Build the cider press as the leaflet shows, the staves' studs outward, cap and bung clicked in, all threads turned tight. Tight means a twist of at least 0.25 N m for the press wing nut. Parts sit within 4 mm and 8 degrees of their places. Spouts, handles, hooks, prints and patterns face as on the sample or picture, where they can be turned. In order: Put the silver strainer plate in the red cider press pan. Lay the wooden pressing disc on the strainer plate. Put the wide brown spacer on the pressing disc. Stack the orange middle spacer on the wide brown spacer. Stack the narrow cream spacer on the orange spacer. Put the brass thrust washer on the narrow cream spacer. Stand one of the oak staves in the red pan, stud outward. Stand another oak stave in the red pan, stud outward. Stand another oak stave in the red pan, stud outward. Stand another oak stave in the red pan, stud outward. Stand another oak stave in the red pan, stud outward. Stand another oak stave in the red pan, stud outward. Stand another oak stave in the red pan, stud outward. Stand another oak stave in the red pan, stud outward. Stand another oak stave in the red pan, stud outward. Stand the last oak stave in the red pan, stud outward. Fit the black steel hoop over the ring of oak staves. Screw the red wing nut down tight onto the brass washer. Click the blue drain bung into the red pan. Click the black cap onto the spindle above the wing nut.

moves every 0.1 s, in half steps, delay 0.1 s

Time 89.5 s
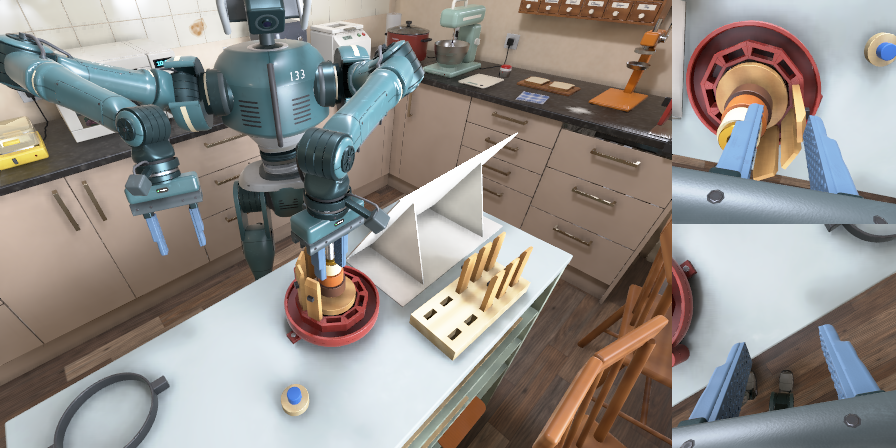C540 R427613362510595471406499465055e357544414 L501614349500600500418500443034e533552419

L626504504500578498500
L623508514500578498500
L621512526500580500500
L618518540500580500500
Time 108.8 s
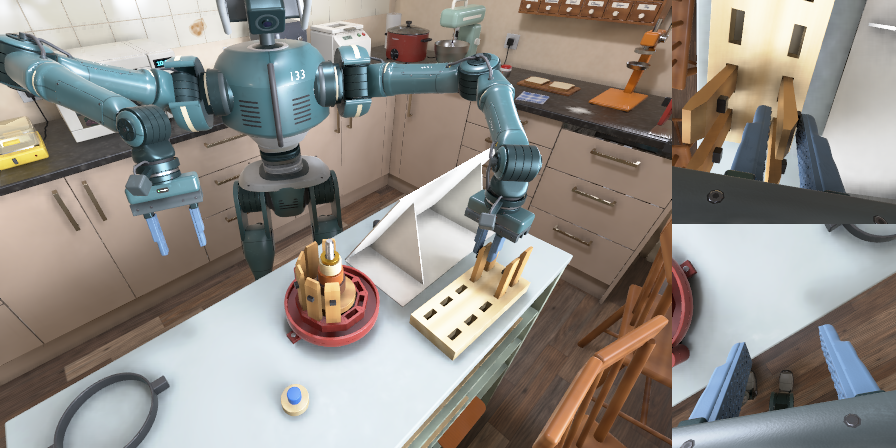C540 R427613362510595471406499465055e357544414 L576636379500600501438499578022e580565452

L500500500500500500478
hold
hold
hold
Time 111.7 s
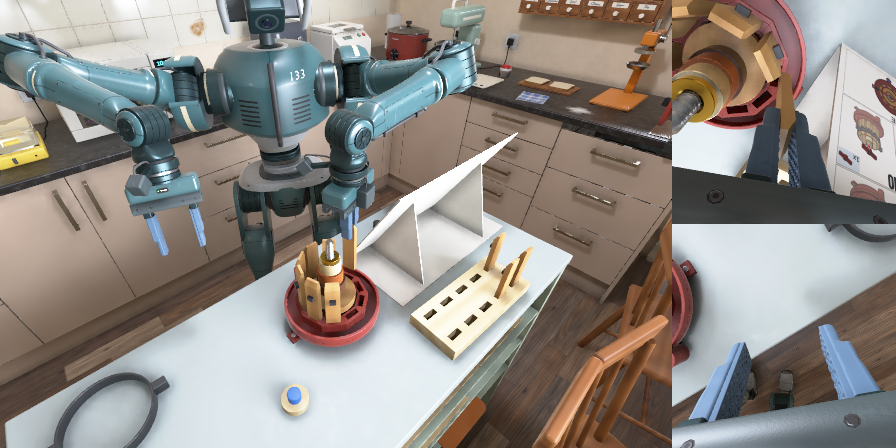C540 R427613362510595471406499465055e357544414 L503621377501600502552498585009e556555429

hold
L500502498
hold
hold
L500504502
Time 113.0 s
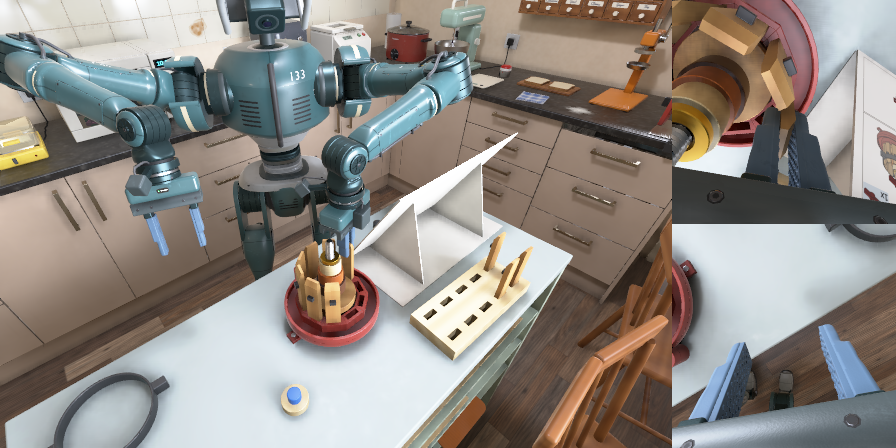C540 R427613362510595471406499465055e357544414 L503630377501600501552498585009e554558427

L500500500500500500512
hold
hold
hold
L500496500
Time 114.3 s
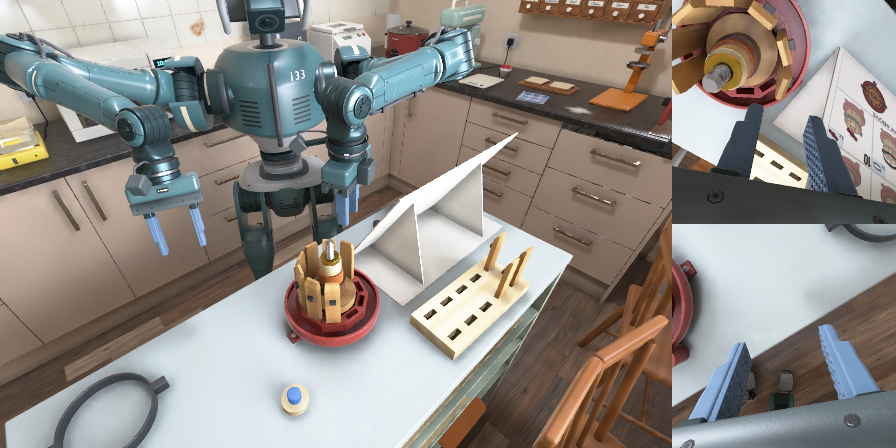C540 R427613362510595471406499465055e357544414 L505600376501600501534499594034e554544433

L593434489500456500500e528482535
L615466488500458500500e538498534
L627496486500460500500e542510532
L627514484498462500500
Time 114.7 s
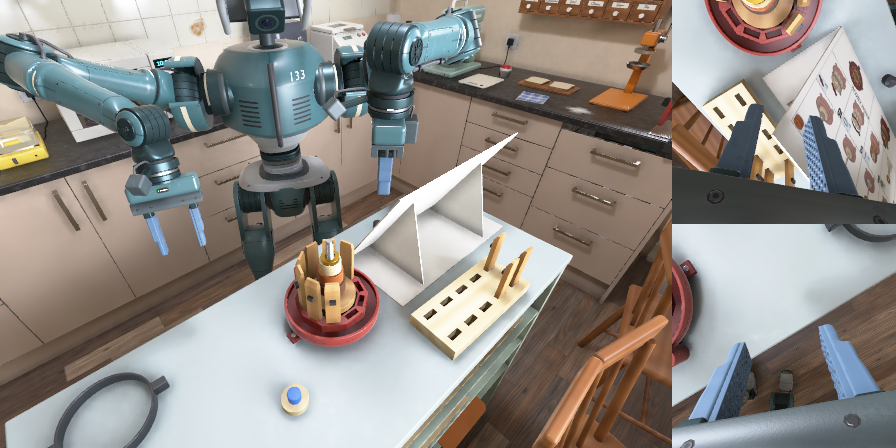C540 R427613362510595471406499465055e357544414 L526588374500600501502499600034e561543440

L623534484500464500500
L619548486500464500500
L611564486500464498500
L607574487498462498500
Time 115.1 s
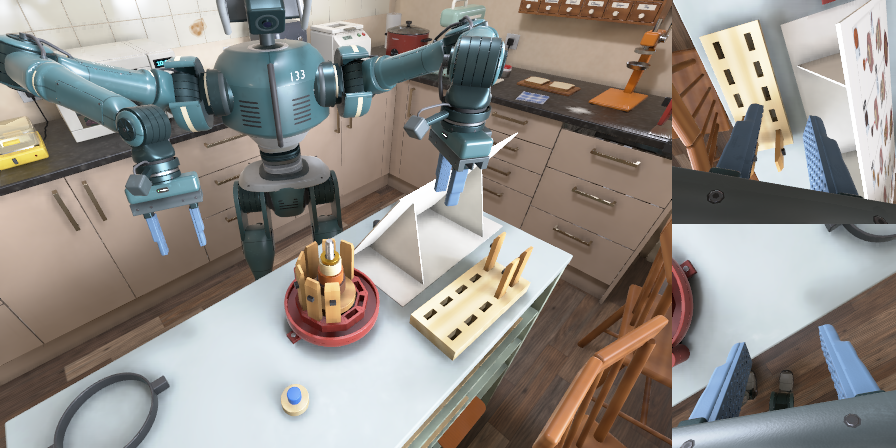C540 R427613362510595471406499465055e357544414 L552596371499600501474499597034e569550443

L601580489498464498500
L597582489500466500500
L589578488500468500500e504536490
L577568490498472498500e501528488
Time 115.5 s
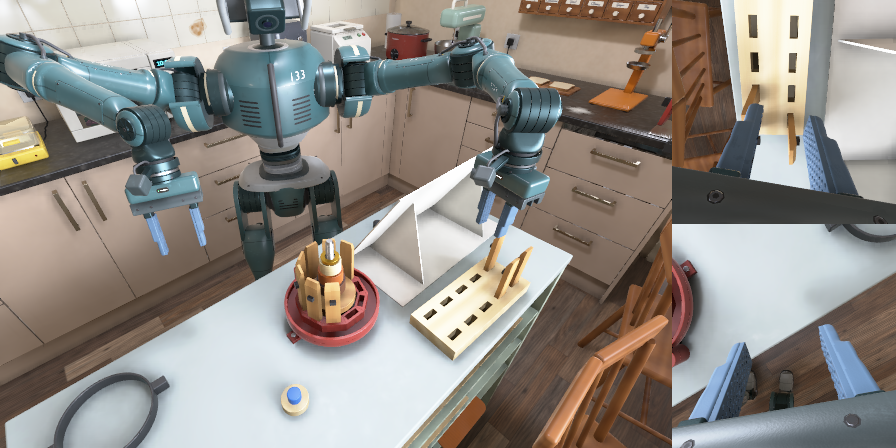C540 R427613362510595471406499465055e357544414 L574614368499600501449499586034e572559443

L556548493498480498500
L536530496500486500500
L516514497
L504504498
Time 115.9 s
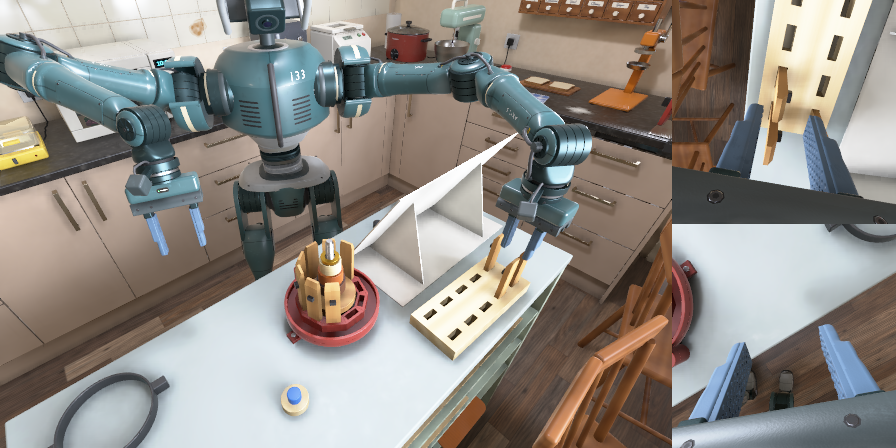C540 R427613362510595471406499465055e357544414 L585623367500600501438499579034e571563441

hold
hold
hold
L500518500500500500488
L500536500
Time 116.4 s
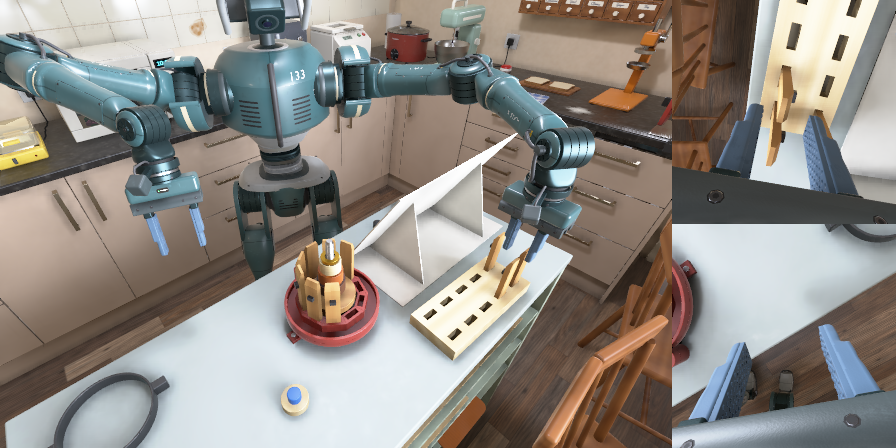C540 R427613362510595471406499465055e357544414 L585624367500600501438499578031e571563440

L500546500
L500544500
L500538500
L500528500
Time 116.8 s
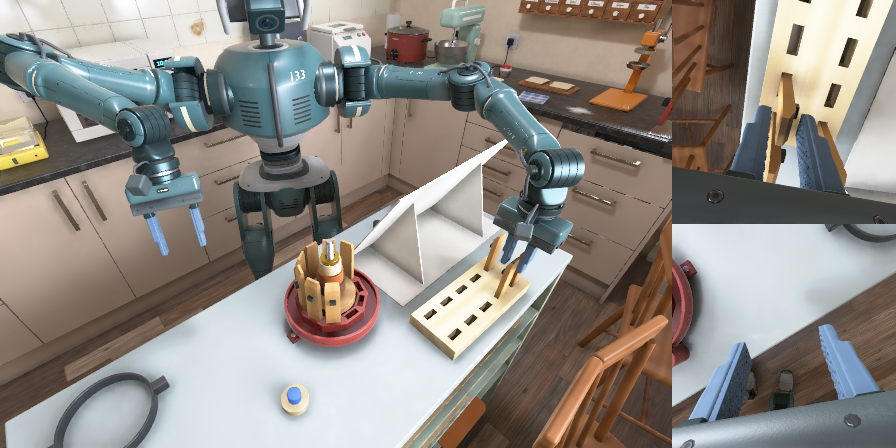C540 R427613362510595471406499465055e357544414 L585634367500600501438499578022e572568440

L500514500
L500506500
hold
hold
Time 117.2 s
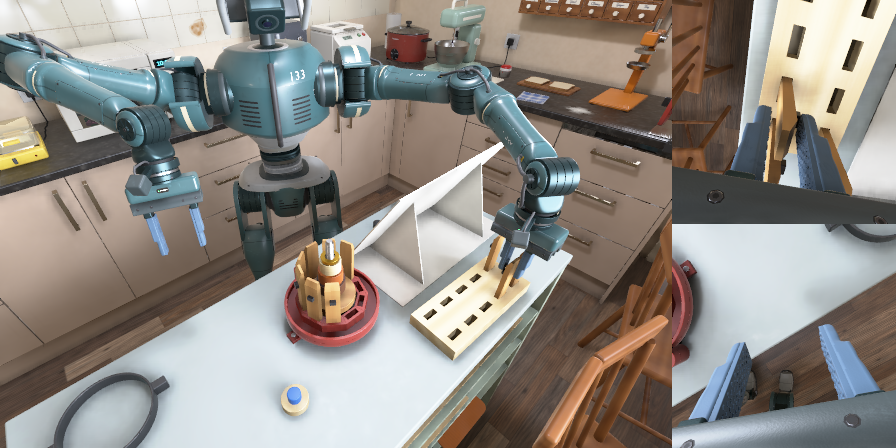C540 R427613362510595471406499465055e357544414 L585636367500600501438499578022e572569440

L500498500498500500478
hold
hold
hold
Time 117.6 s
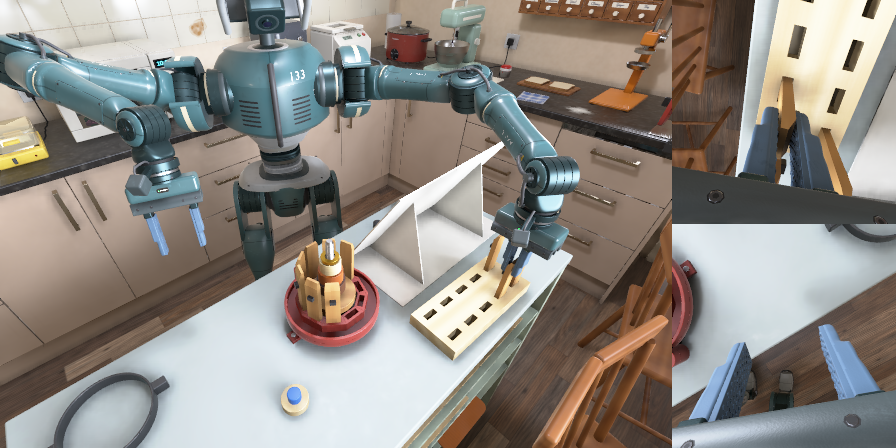C540 R427613362510595471406499465055e357544414 L585636367500600500438500578009e572568440

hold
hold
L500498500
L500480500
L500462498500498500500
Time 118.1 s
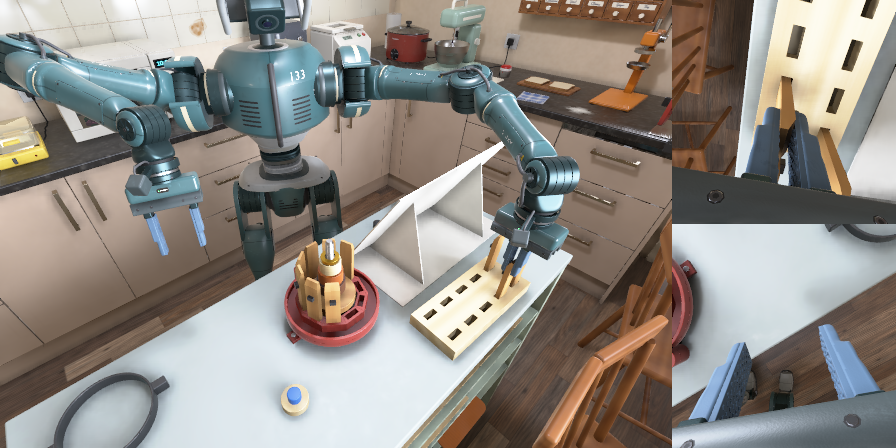C540 R427613362510595471406499465055e357544414 L585634367500600500438500578009e572568440

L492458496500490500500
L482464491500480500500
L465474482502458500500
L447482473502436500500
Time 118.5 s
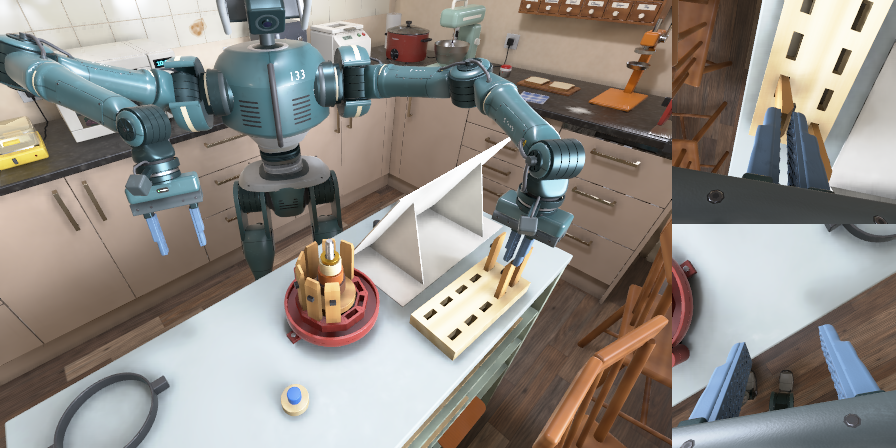C540 R427613362510595471406499465055e357544414 L581626365500600500425500566000e570564439

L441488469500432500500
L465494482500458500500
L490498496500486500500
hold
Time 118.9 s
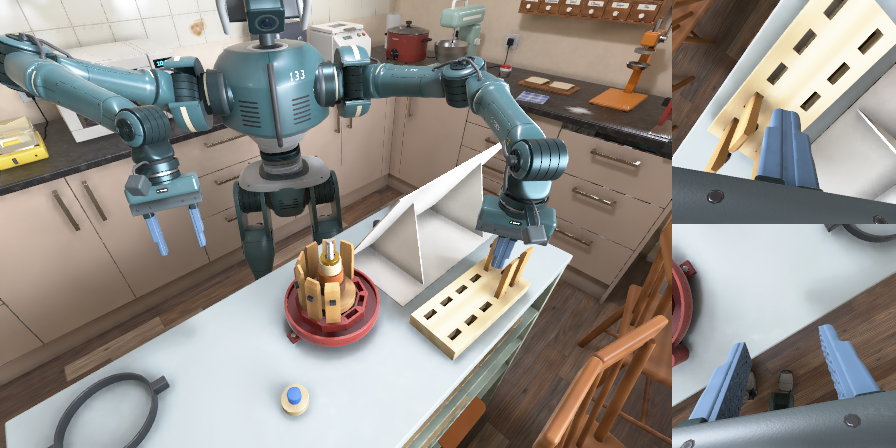C540 R427613362510595471406499465055e357544414 L573625361500600501408500539000e566563435

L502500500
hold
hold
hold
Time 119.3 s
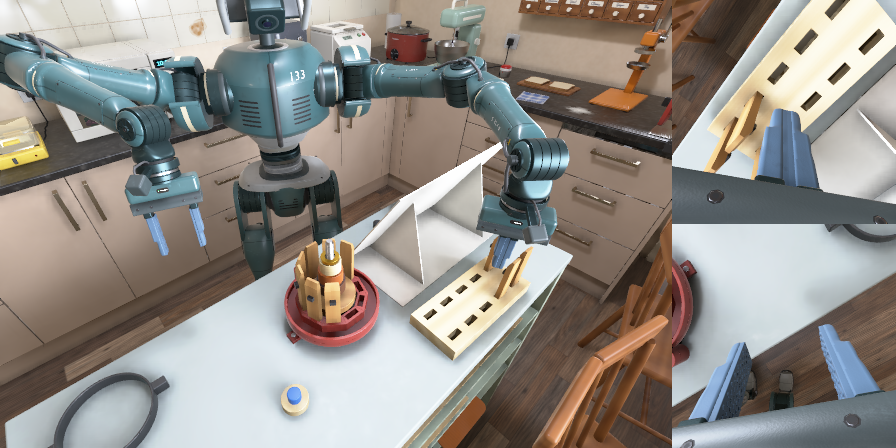C540 R427613362510595471406499465055e357544414 L573625361500600501408500540000e567563435

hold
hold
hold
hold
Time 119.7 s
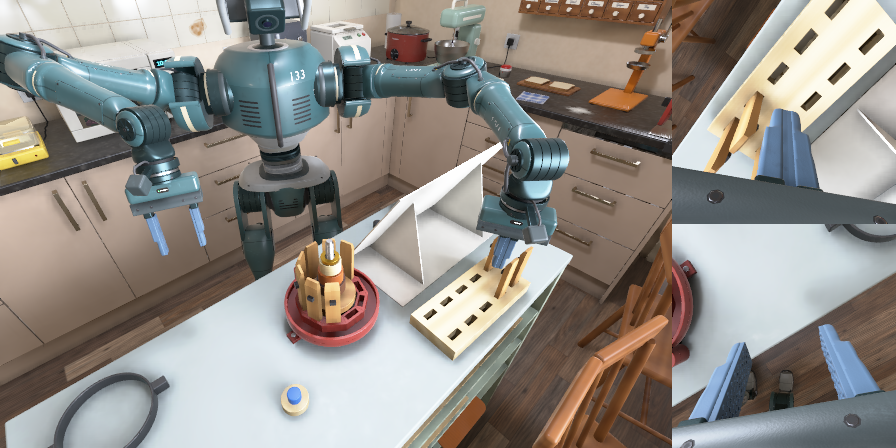C540 R427613362510595471406499465055e357544414 L573625361500600501408500540000e567563435

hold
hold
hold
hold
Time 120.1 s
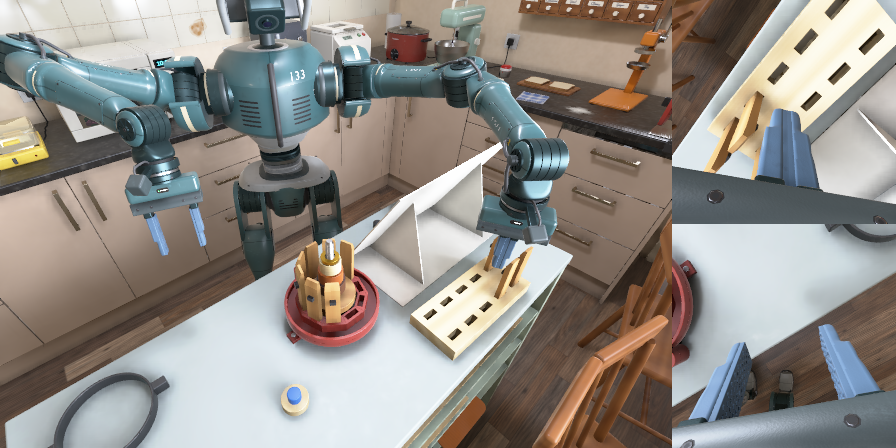C540 R427613362510595471406499465055e357544414 L573625361500600501408500540000e567563435

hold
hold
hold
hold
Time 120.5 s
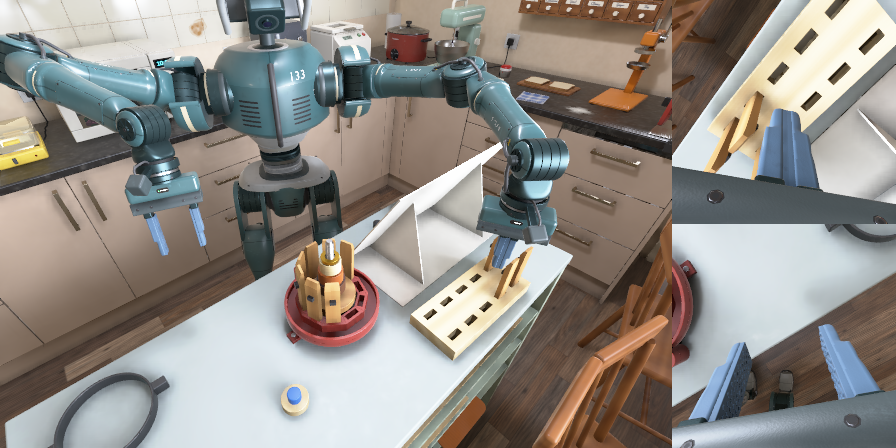C540 R427613362510595471406499465055e357544414 L573625361500600501408500540000e567563435

hold
L512498507500514500534
L525496513500530500500
L539496522500546500500
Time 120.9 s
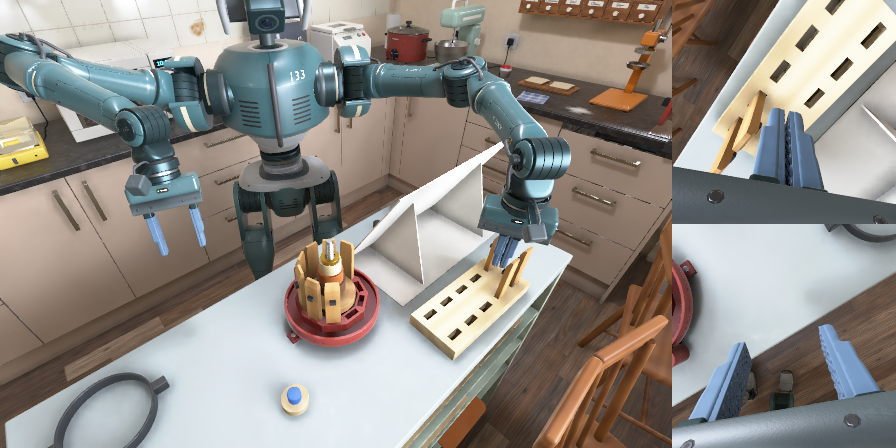C540 R427613362510595471406499465055e357544414 L576624362500600501413500549011e568563437

L547496524500558500500
L541496522500550500500
L529496515500536498500
L516498507500520498500
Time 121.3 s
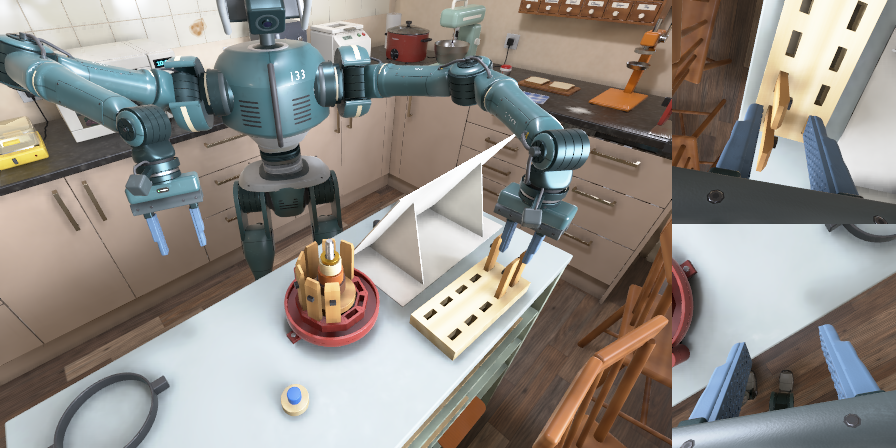C540 R427613362510595471406499465055e357544414 L584623367501600501435500576034e572564441

L504498502500506500500
L500500500
hold
hold
L500518500500500500488
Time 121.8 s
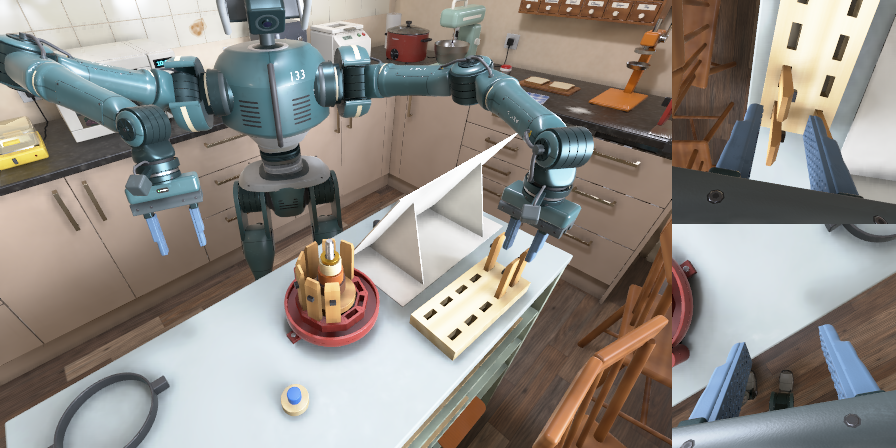C540 R427613362510595471406499465055e357544414 L585623367501600501438500578034e572564441

L500536500
L500546500
L500544500
L500538500
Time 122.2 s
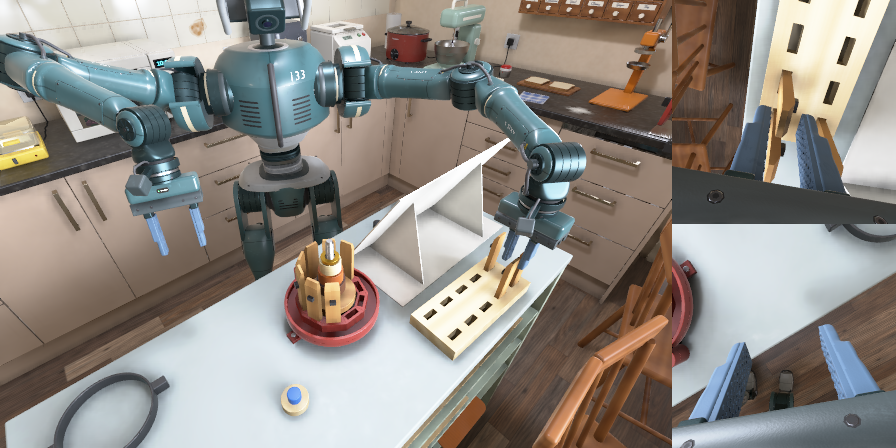C540 R427613362510595471406499465055e357544414 L585631367501600501438500578022e572566441

L500528500
L500516500
hold
hold
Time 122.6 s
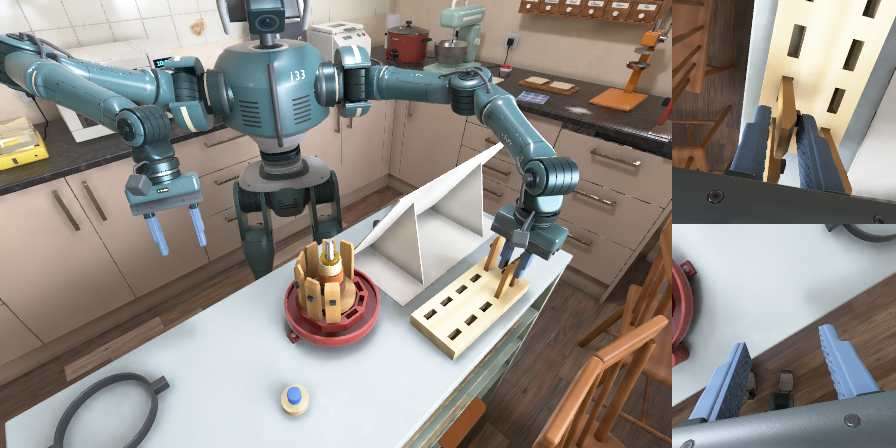C540 R427613362510595471406499465055e357544414 L585636367501600501438500578022e572569440

L500500500500500500478
hold
hold
hold
hold
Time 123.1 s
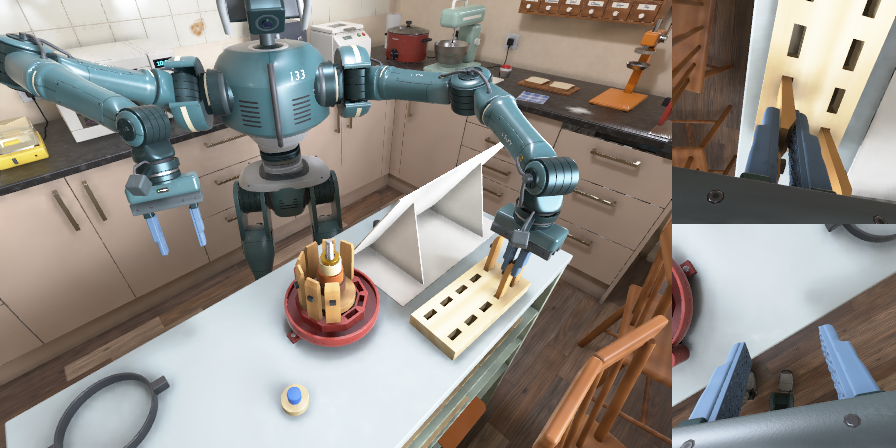C540 R427613362510595471406499465055e357544414 L585636367501600501438500578009e572569440

hold
L500496500
L500480500
L498462500500498500500
L492458496500490500500
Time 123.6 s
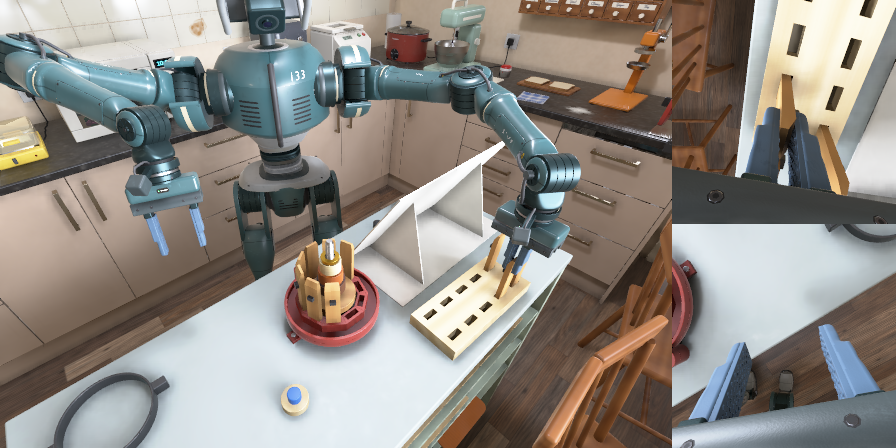C540 R427613362510595471406499465055e357544414 L585632367500600501437500578009e572568441

L482464491500480500500
L465474480500458500500
L447482471500438500500e473482475
L436484467500424500500
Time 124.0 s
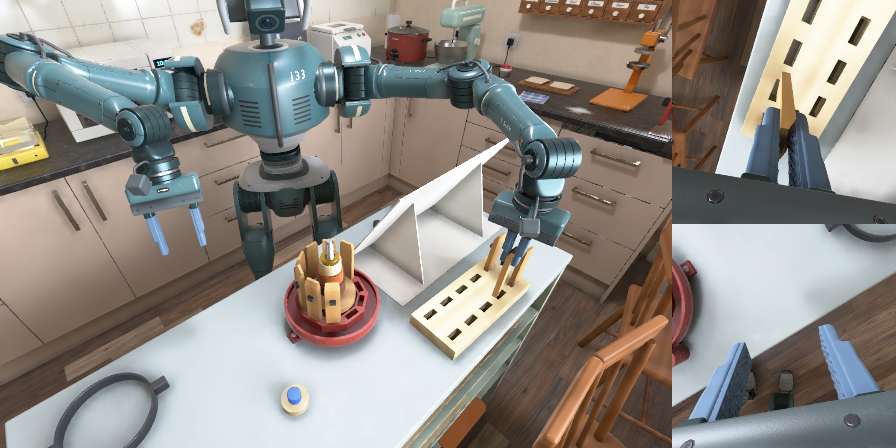C540 R427613362510595471406499465055e357544414 L578626363500600501417500556009e569564437

L434484465500418500500
L432486465500416500500
L432486463500416500500
L432486465500416500500
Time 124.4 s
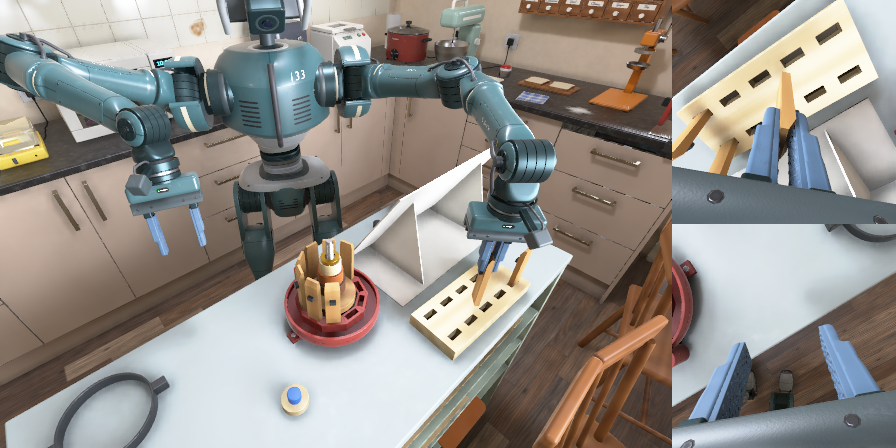C540 R427613362510595471406499465055e357544414 L563622356501600501400501498009e560562430

L431488469500416500500
L429490472500416500500
L429490478498416500500
L427492484498414500500
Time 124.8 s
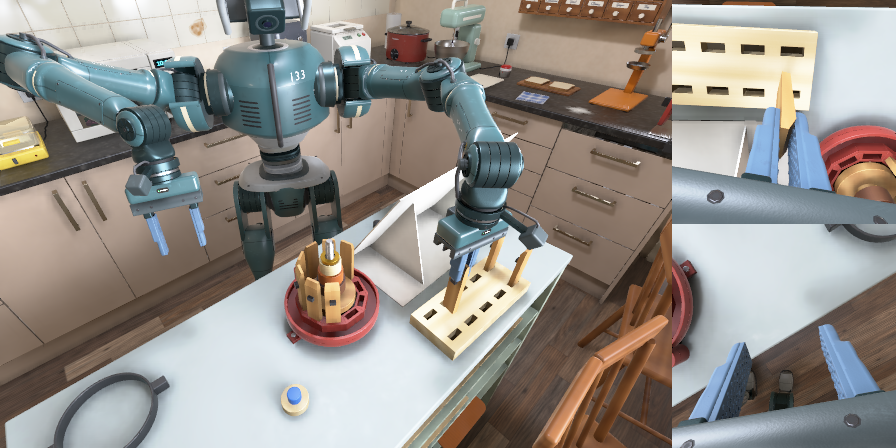C540 R427613362510595471406499465055e357544414 L548620350501600501420501439009e551560424

L424494492500414502500e469480488
L424496498500416502500
L424496502500416500500
L424498506500416500500
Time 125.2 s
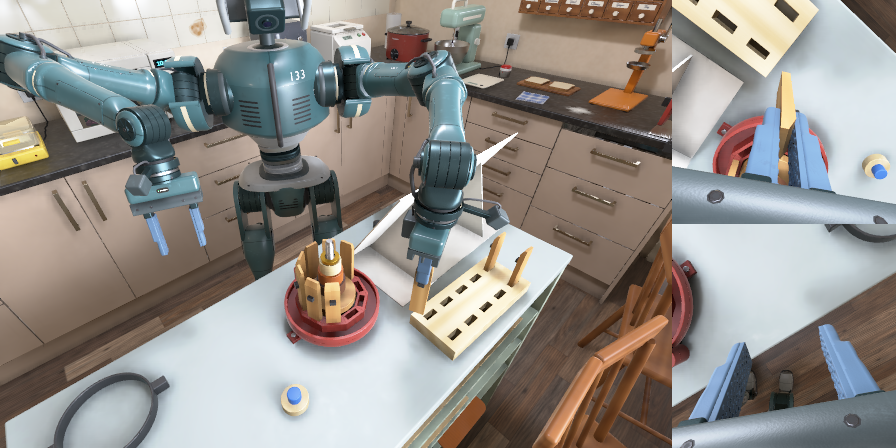C540 R427613362510595471406499465055e357544414 L531619349500600500471500404009e545556422

L421500508500414500500
L421500508500414500500
L421500508500416500500
L429502508500424500500
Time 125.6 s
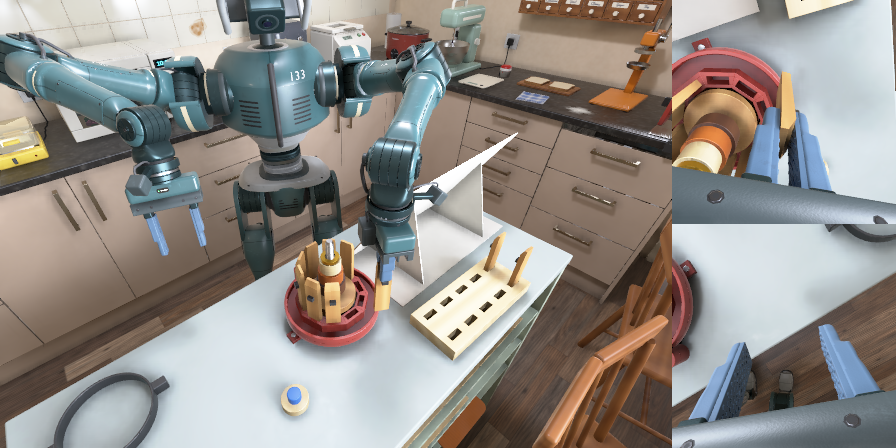C540 R427613362510595471406499465055e357544414 L514619350501600500533500406009e538553421

L440504507500432500500
L460514504500454502500
L480526501500476502500
L492522502
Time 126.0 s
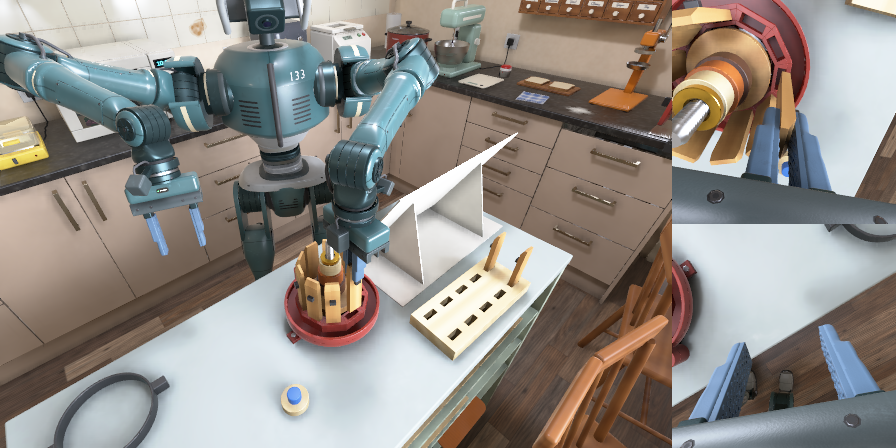C540 R427613362510595471406499465055e357544414 L505622351501600500564500423009e534552419

L498506500500498500500
hold
hold
L500508500
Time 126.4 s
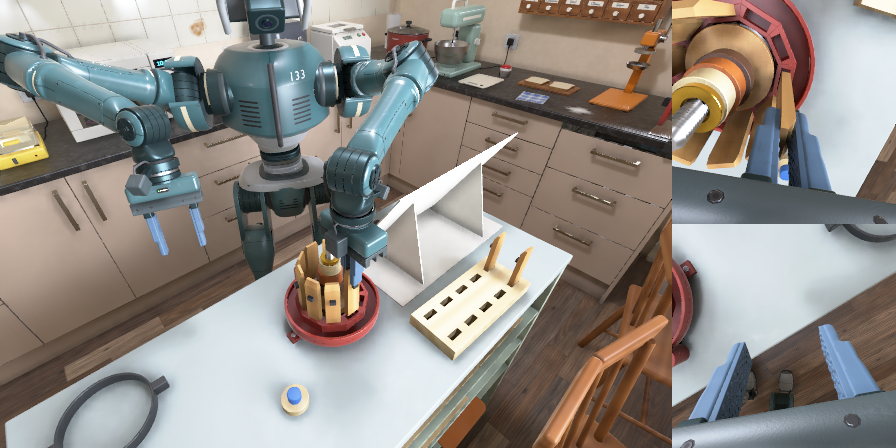C540 R427613362510595471406499465055e357544414 L505623351501600500565500424009e533553419

L502516502498500500500
L502522502
L502522502
L500526500
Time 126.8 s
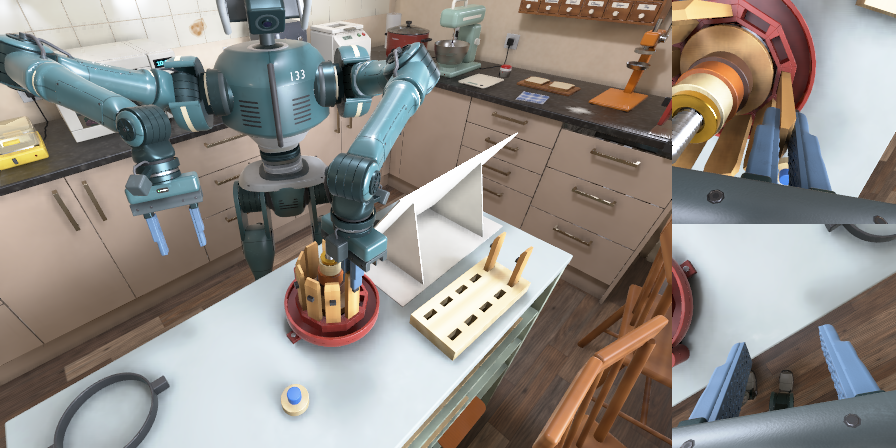C540 R427613362510595471406499465055e357544414 L505627352501600499565499424009e534554419

L500524500
hold
L500502500
hold
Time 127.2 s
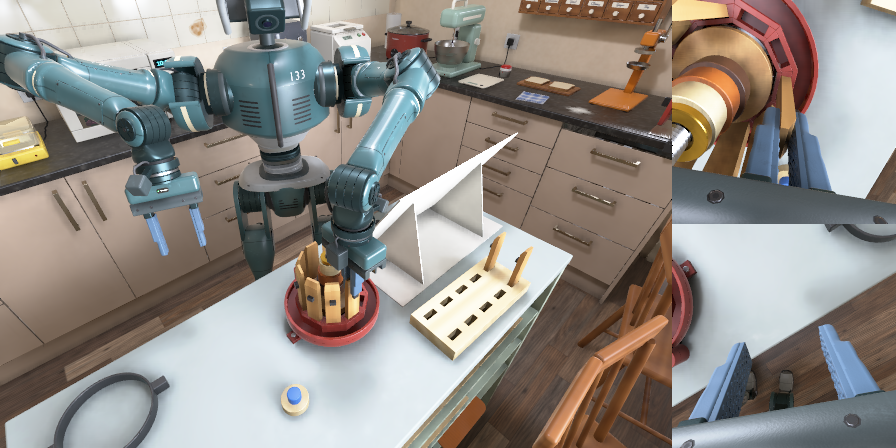C540 R427613362510595471406499465055e357544414 L505630352501600499565499424009e534555418

hold
L500500500500500500512
hold
hold
hold
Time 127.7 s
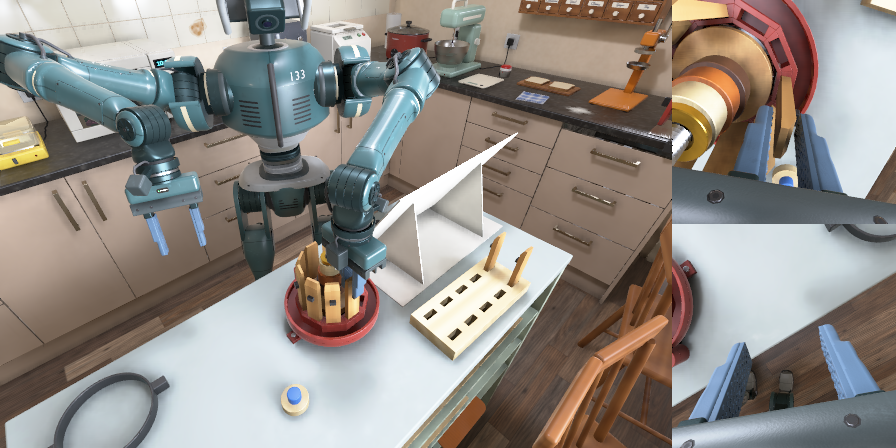C540 R427613362510595471406499465055e357544414 L505630352501600499565499424021e534555418

L500490500
L500470500
L504454500500504498513
L514448501502512498500
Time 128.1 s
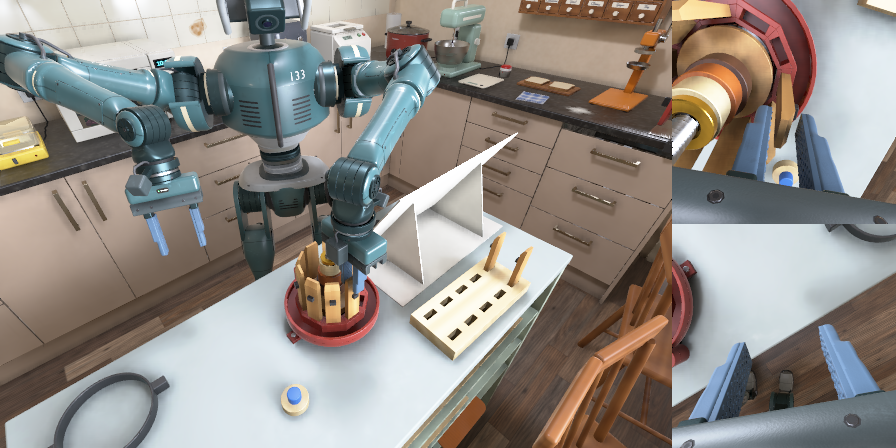C540 R427613362510595471406499465055e357544414 L505624352501600499564499423024e534553419

L532450500504530496500
L556458499504552492500
L576462500505570488500
L584462500505578486500
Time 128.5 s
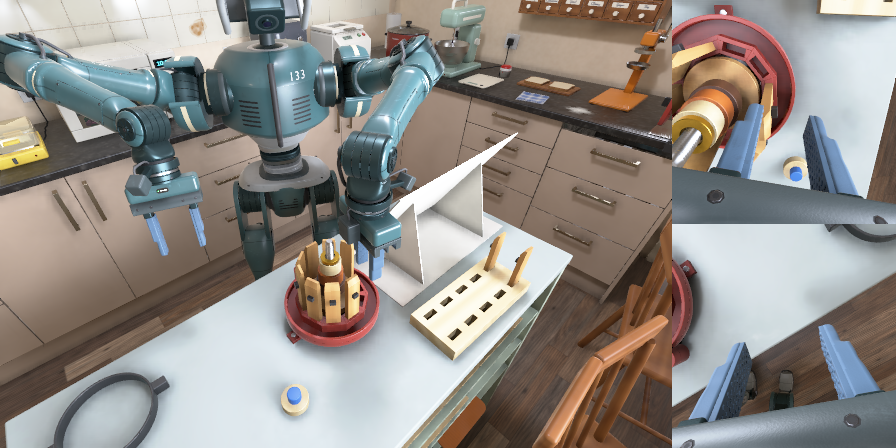C540 R427613362510595471406499465055e357544414 L516615352506600501533499406034e538550421

L586462500503582486500e531480522
L586466504501582486500
L588472510499582486500
L587478514497582486500
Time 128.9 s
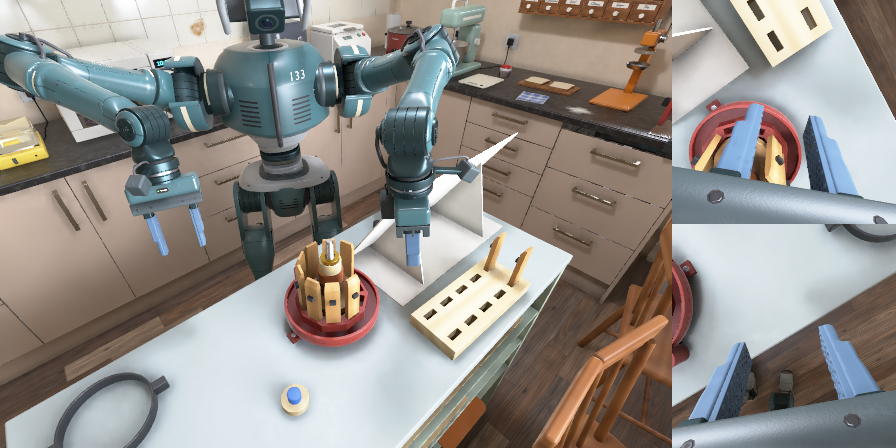C540 R427613362510595471406499465055e357544414 L535607353516599495473499404034e547546427

L587484518495582488500
L585490524493582488500
L583496528491582490500
L579502532490582492500
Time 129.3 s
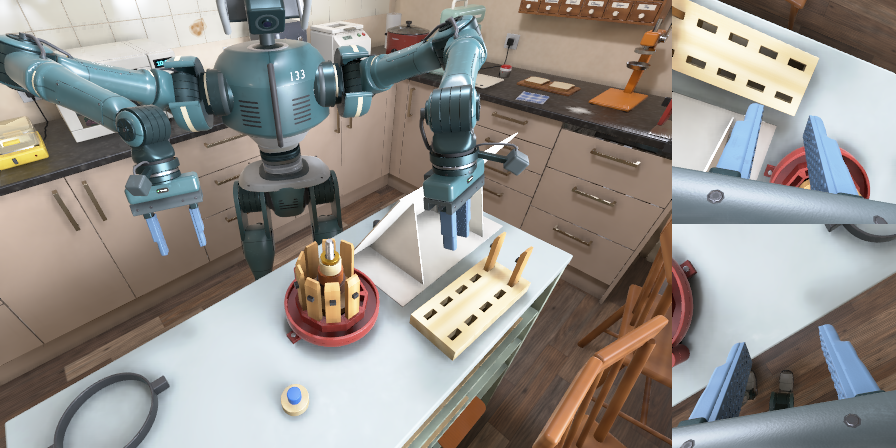C540 R427613362510595471406499465055e357544414 L554605357516596479423499437034e564546441

L576508536488582493500
L570514540486582495500e572536588
L564522543486582495500e562542585
L558528549486582497500
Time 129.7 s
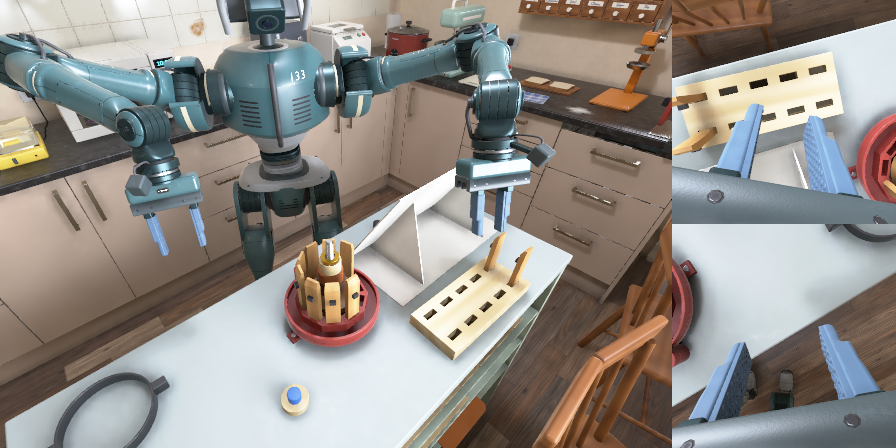C540 R427613362510595471406499465055e357544414 L569608366502593464400500493034e580553460

L551534553488582501500
L547542556488584503500
L543544558488580503500
L541542558490576505500
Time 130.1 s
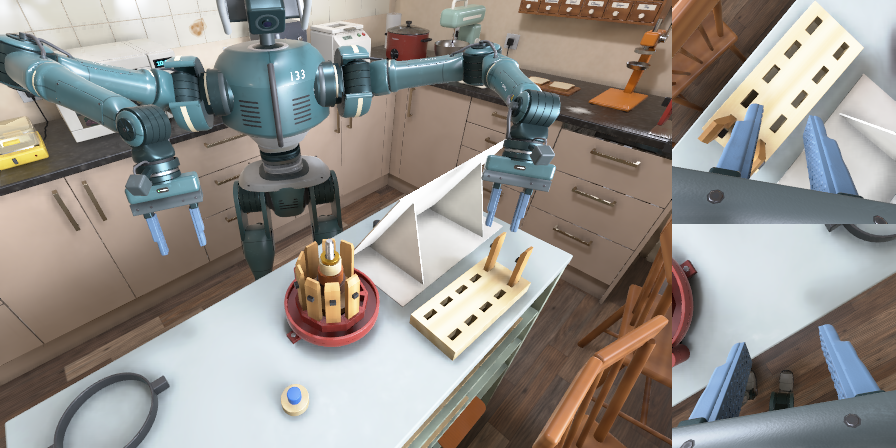C540 R427613362510595471406499465055e357544414 L579617378477589462414499551034e588566474

L534532548492564506500
L522524533494546506500
L511514519496526504500
L506506508498510500500
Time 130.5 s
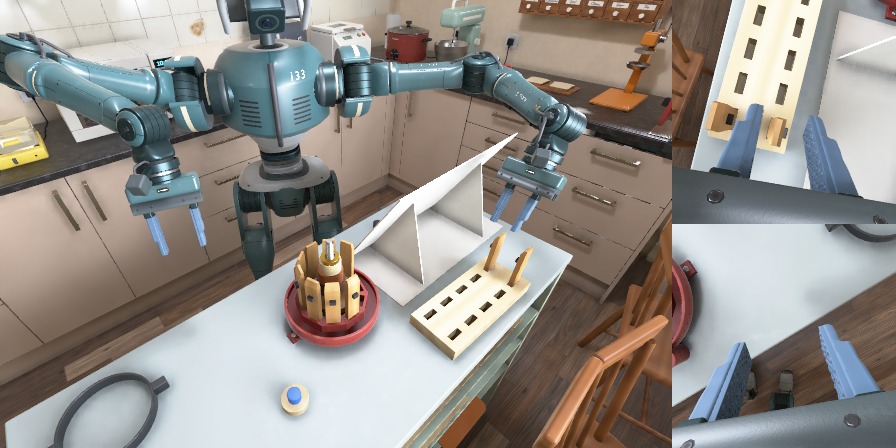C540 R427613362510595471406499465055e357544414 L585622386460586468437499577034e589570476

hold
hold
hold
L500518498500500500488
L500536498
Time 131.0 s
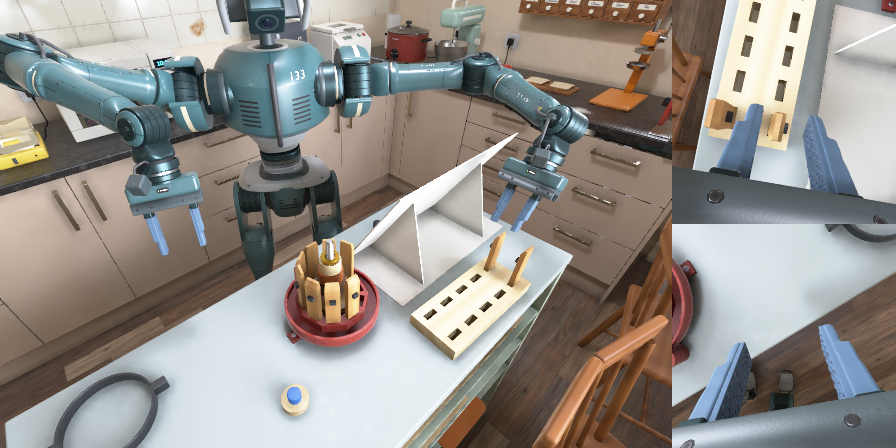C540 R427613362510595471406499465055e357544414 L585622386461586469437500578034e589570476

L500544500
L500544500
L500538500e498500496
L500528500
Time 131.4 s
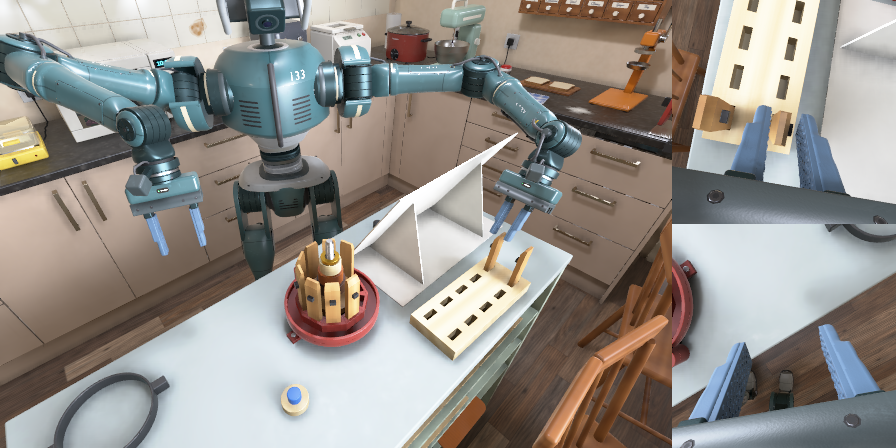C540 R427613362510595471406499465055e357544414 L585632386461586469437500578022e589572475

L500514500
hold
hold
hold
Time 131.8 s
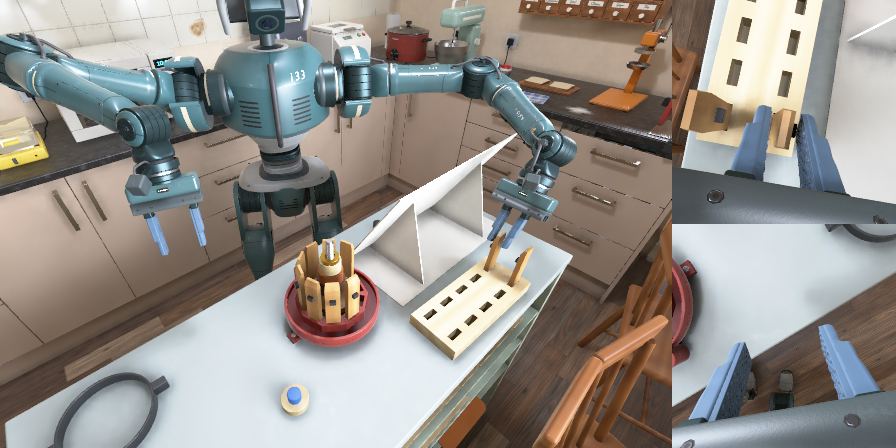C540 R427613362510595471406499465055e357544414 L585635386461586469437500578022e589572475

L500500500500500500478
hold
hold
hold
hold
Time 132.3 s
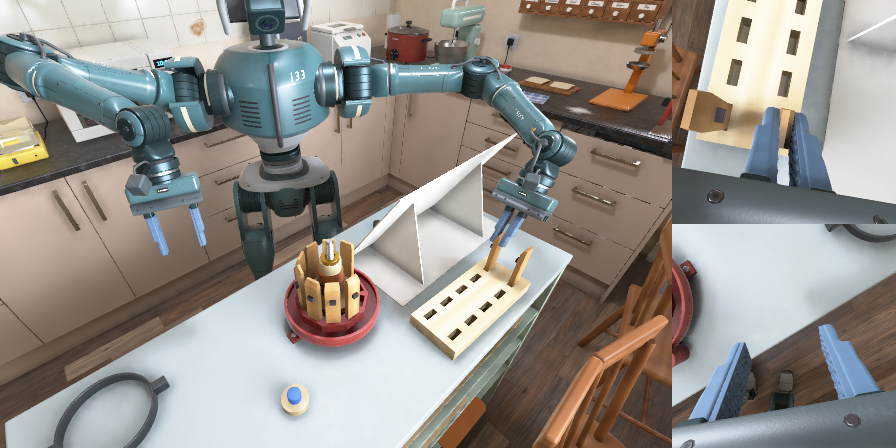C540 R427613362510595471406499465055e357545414 L585635387461586469437500578009e589572475

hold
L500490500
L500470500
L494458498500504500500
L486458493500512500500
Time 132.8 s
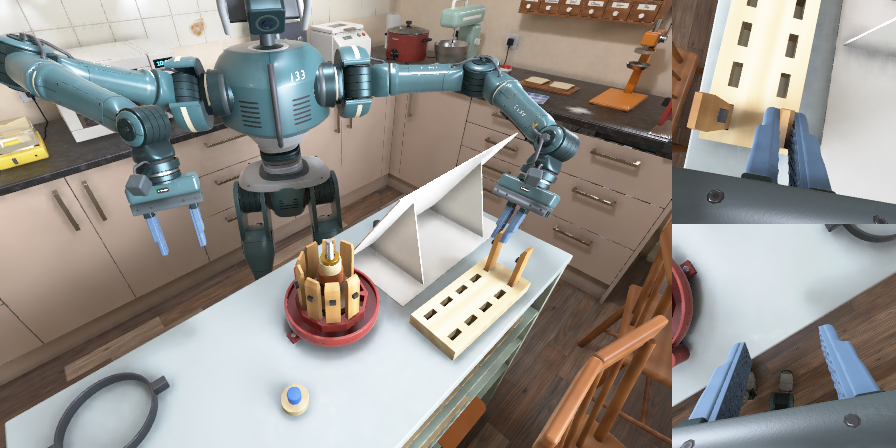C540 R427613362510595471406499465055e357545414 L585629386460586469438500578009e589571476

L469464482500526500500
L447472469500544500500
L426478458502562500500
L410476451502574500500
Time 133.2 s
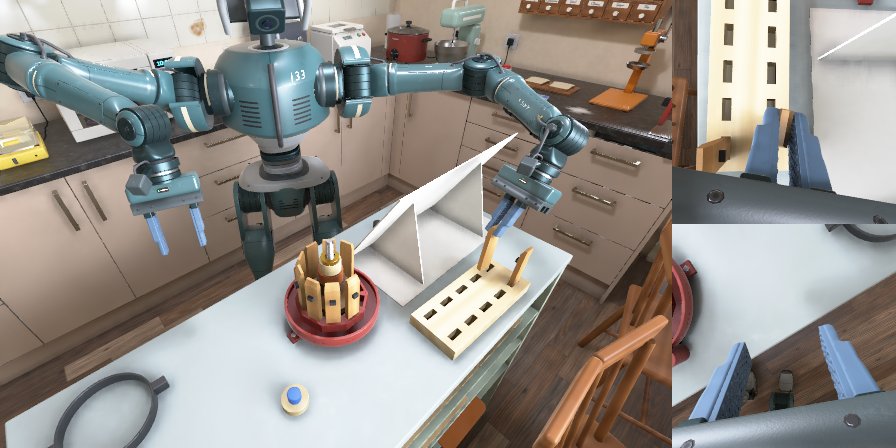C540 R427613362510595471406499465055e357544414 L574623380453586483465499594009e585568463

L402474453500582500500
L400478461500584500500
L399482473500582500500e423490398
L397488485500582500500e422492414
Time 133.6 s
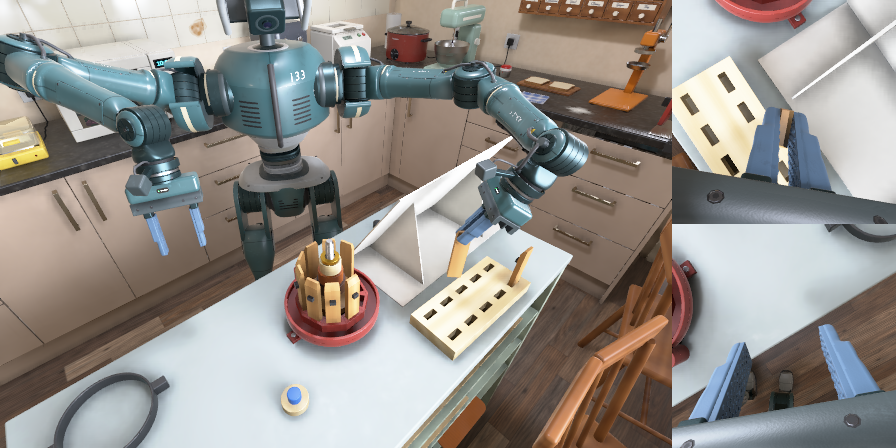C540 R427613362510595471406499465055e357544414 L553618372451586514526498597009e570566439

L396490499500582500500e425490428
L393496509500584500500
L395498513500580500500
L397502511500574500500
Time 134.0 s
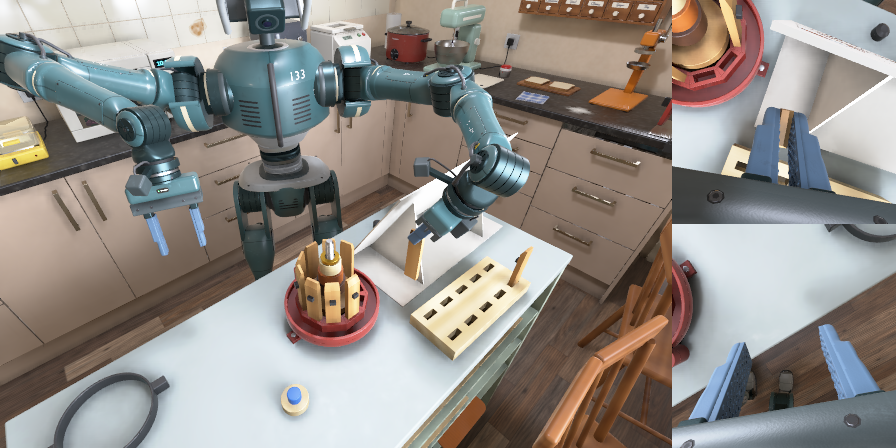C540 R427613362510595471406499465055e357544414 L530617373469586540577498564009e555565425

L404506501500556500500
L411508488500532502500
L433516483500514502500
L461524486
